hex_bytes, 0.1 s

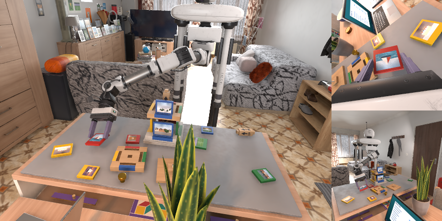R -270 489 700, -12 66 -74, -88 27 38, 75. Base. Camera 568, 1 46 89, 100 -3 0

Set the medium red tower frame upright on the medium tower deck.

7B57CB7227DB7BD9B4696800800800
